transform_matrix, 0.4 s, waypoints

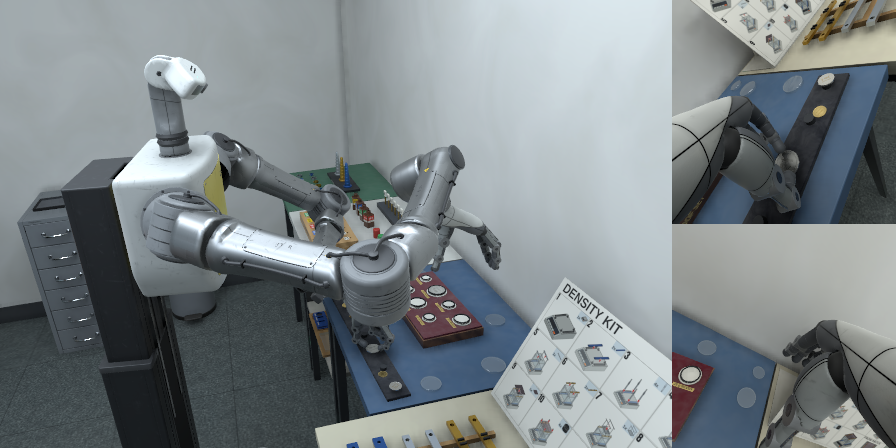R 647 -116 273, 0 0 -100, 100 0 0, 104, tips 9 -10 133, 25 112 135, 7 113 135, -11 113 131. L 451 -46 20, 1 -4 -100, -89 46 -3, 14, tips 16 -30 123, 18 -72 124, 7 -48 69, -11 -45 61. Base. Camera 335 -1167 851, 4 91 -40, 100 -7 -6
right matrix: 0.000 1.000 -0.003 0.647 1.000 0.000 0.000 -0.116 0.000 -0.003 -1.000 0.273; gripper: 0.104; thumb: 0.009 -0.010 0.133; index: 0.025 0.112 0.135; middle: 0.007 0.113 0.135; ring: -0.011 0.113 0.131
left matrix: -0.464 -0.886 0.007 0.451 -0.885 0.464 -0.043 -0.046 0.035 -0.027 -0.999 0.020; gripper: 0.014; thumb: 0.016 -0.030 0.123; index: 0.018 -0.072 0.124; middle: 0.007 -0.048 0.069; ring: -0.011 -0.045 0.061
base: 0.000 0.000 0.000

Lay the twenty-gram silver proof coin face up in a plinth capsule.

right matrix: -0.001 1.000 -0.003 0.647 1.000 0.001 0.000 -0.116 0.000 -0.003 -1.000 0.273
left matrix: -0.464 -0.886 0.008 0.451 -0.885 0.464 -0.043 -0.046 0.035 -0.027 -0.999 0.025; gripper: 0.000; thumb: 0.017 -0.046 0.117; index: 0.020 -0.056 0.116; middle: 0.007 -0.048 0.068
